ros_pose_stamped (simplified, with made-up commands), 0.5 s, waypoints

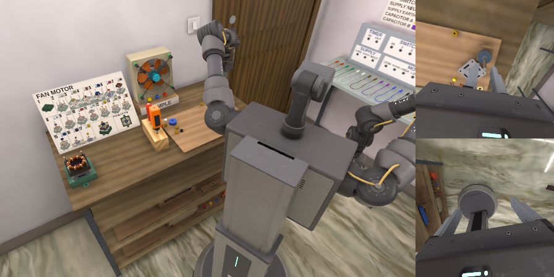R 342 -180 914, 0 0 -100, 0 -100 0, 110. L 560 566 988, 0 0 -100, 93 -37 0, 26. Base. Camera -587 -133 1762, 61 42 -67, 58 -81 2
right_pose: {position: {x: 0.3417, y: -0.1802, z: 0.9144}, orientation: {x: -1.000, y: 0.000, z: -0.001, w: 0.001}}
right_gripper: {position: 0.1100}
left_pose: {position: {x: 0.5605, y: 0.5662, z: 0.9883}, orientation: {x: 0.829, y: 0.560, z: 0.002, w: 0.001}}
left_gripper: {position: 0.0258}
base: {forward: 0.0000, left: 0.0000, turn_left: 0.000}

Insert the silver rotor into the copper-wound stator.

right_pose: {position: {x: 0.3419, y: -0.1799, z: 0.9144}, orientation: {x: -1.000, y: 0.000, z: -0.001, w: 0.001}}
left_pose: {position: {x: 0.5601, y: 0.5663, z: 0.9241}, orientation: {x: 0.829, y: 0.559, z: 0.002, w: 0.001}}
base: {forward: 0.0001, left: 0.0000, turn_left: 0.000}
